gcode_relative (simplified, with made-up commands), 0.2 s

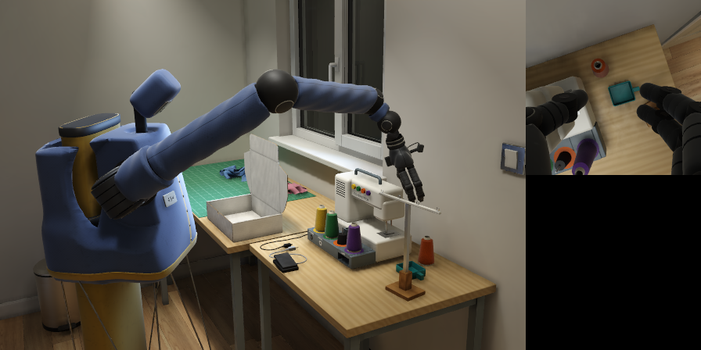R 946 162 284, 31 7 -95, 24 -97 0, 64, tips 0 -44 177, 15 42 178, -15 42 178. Camera 834 -1647 858, -21 94 -27, 98 21 -4

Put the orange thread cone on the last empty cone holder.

G91 G1 X23.6 Y7.0 Z-38.4 A0.1 B0.1 C2.4 S64.0
